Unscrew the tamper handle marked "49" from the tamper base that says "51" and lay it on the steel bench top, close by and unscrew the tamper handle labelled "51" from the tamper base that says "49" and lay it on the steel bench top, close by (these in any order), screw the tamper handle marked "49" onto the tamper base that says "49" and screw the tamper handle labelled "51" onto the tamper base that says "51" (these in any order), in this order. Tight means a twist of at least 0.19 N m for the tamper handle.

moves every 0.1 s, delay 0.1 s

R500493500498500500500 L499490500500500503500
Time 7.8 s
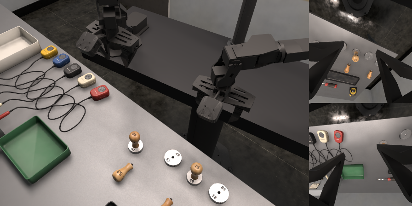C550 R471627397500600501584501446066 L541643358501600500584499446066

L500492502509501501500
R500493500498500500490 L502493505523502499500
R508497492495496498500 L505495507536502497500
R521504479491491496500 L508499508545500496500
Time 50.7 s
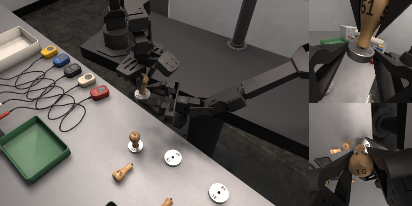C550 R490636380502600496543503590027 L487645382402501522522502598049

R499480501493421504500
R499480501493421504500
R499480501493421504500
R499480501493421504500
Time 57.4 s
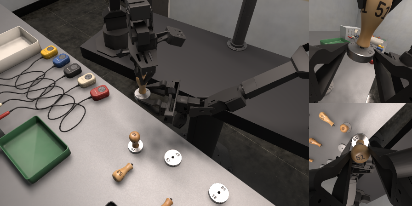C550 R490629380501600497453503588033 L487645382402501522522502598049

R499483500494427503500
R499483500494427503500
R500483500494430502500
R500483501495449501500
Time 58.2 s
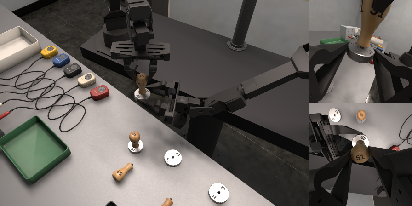C550 R490629380500600496400500503033 L487645381402501522522501598049

L500477503501501504517
hold
hold
hold
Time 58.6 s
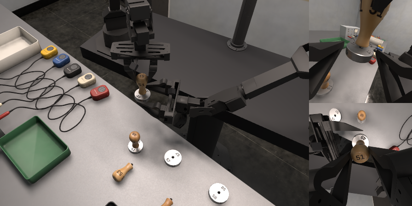C550 R490629380500600496400501503033 L487645382402501522522501598066

L501476501500500505500
L507470498500499506500
L516464494499499507500
L531463491
R501485501496503498500 L545462488
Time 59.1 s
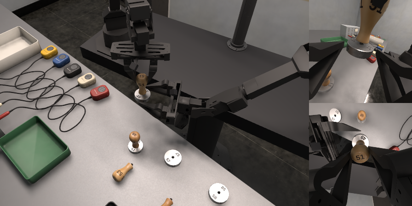C550 R490629380500600496400501503033 L491645381402501522522502598066

R504493499497520498500 L557468485500500506500
R507502496499542497500 L564474484
R509506493499559496500 L568478484
R510509490499567495500 L570480485500500505500
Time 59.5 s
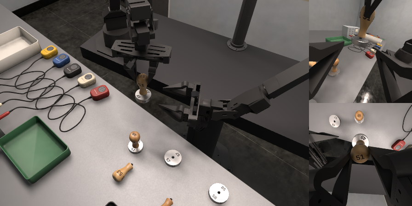C550 R491630379501600496407502537033 L508644377402501522522501598066

R511508488498570495500 L571480485
R511506487498571495500 L571480486500500504500
R511506488498572495500 L570481486
R511507488499572495500 L569484487
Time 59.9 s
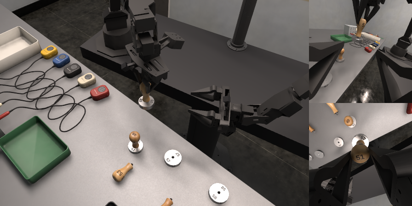C550 R493635376501600496462504592033 L529645372402501522522501598066

R511508489499572495500 L567486488500500504500
R511508489499572495500 L561487490
R510509489499572495500 L545487493500500503500
R510509488499572495500
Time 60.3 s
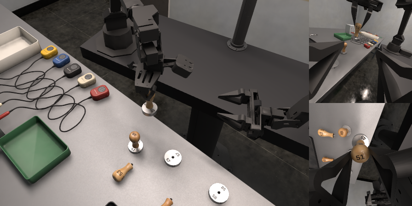C550 R496641374502600497541502591033 L548645369402501522522500598066

R510508488499572495500
R510507489499572495500
R511506489499572495500 L503487499500500504500
R511507489499572495500
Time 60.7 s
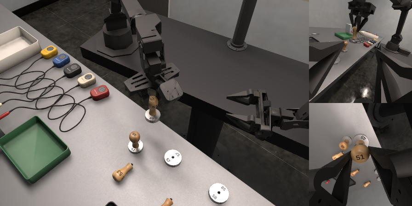C550 R498645371502600497591499542033 L550645369402502522522500598066

R511507489500571496500
R511507489500571496500
R511507489500572496500
R512508489500572496500
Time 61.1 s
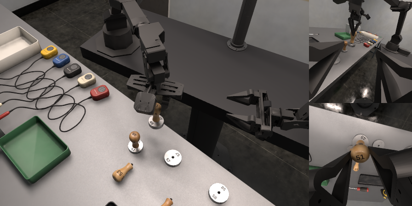C550 R500651369502600498589497454033 L550644369402502522522500598066

R512508488499572496500
R512508488499572496500
R511507488499571496500
R510507489500570496500
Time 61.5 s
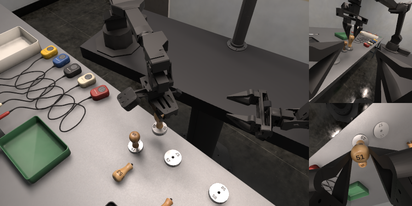C550 R503657366502600498527497404033 L550644369402502522522500598066

R508507490500569496500
R508508492500569496500
R506511494501569497500
R505515497501566497500
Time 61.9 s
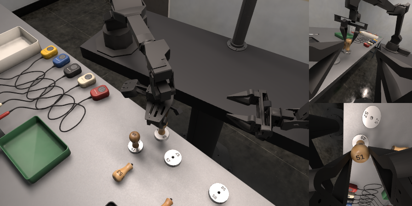C550 R504661365503600498460500408033 L551644369402502522522500598066

R504519498501550498500
R503521499500531499500
R503517499500514499500
R502511498
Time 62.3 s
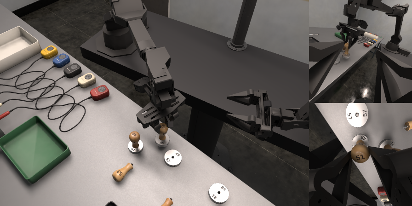C550 R505669364503600499418502442033 L551644369402502522522500598066

R502504498
R501499498
R501496498
hold
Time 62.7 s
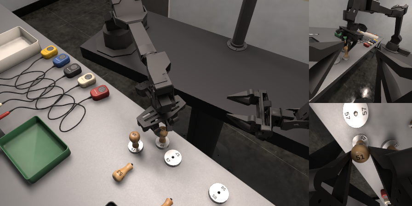C550 R505672364503600499418502443033 L551644369402502522522500598066

hold
R500499499499500500500
R499502500500496500500
R499503500500477501500
R499503500499454501500
R500503500498437501500
R500503500498429500500
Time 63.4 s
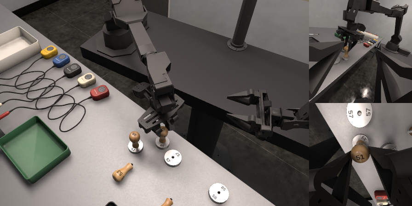C550 R505672364503600499437502422033 L551644369402502522522500598066

R500503500498427500500
R500503500498427500500
R500503500498427500500
R500503500498427500500
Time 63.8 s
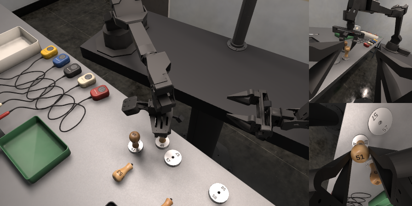C550 R505672364503600499513499401033 L551644369402502522522500598066

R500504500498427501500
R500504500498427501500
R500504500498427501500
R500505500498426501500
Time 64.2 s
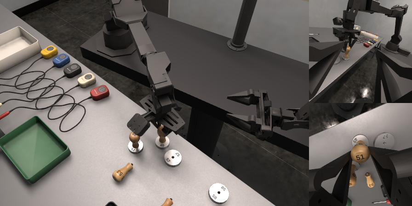C550 R505672364504600499581497442033 L551644369402502522522500598066

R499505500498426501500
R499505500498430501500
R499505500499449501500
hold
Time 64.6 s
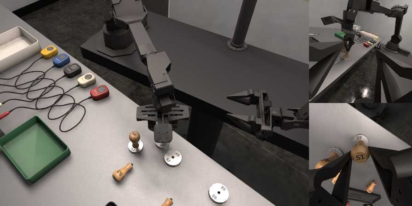C550 R505672364504600499598497519033 L551644369402502522522500598066

hold
hold
R500492497498500500527
R501481495496502499500
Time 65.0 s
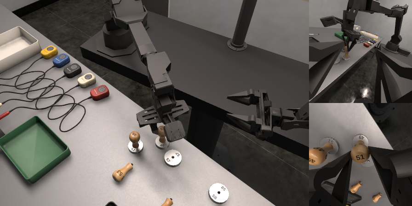C550 R505672364504600499594497533033 L551644369402502522522500598066

R501478494
R502476494495502498500
R502473494492503499500
R502471494488506501500
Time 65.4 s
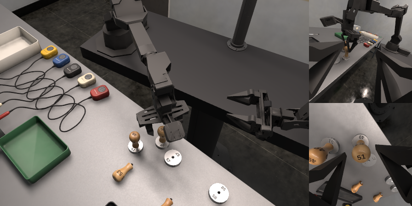C550 R505672364503600499595497532060 L551644369402502522522500598066

R502470494482512503500
R503468494476517505500
R503470494471521506500
R502473495468523506500
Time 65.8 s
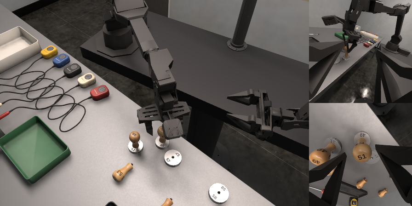C550 R504672363498599489598504521060 L551644369402502522522500598066

R502474496467523506500
R502474496466522504500
R502474496465521503500
R502476496464520502500
